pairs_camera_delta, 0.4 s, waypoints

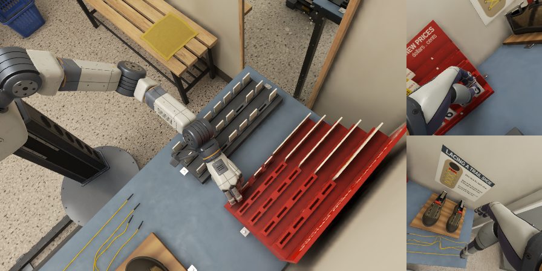R -412 257 481, 13 36 92, 56 75 -37, 96, tips 15 -12 123, 21 106 124, 4 106 125, -13 107 122, -28 104 102. L 84 183 936, 34 65 68, -44 -53 72, 0, tips 20 -60 115, 22 -73 127, 2 -68 128, -9 -33 67, -20 -33 62. Base. Camera 990, -13 -36 -92

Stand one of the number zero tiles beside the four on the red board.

R: position x=-1 y=+0 z=+1 | L: position x=+0 y=+0 z=+0 grip=+14 thumb thumb_x=-5 thumb_y=+19 thumb_z=+9 index index_x=-1 index_y=-3 index_z=+0 middle middle_x=+0 middle_y=-5 middle_z=+0 ring ring_x=+0 ring_y=+0 ring_z=+0 little little_x=+1 little_y=-1 little_z=+0 | base forward=+0 left=+0 turn_left=+0.0
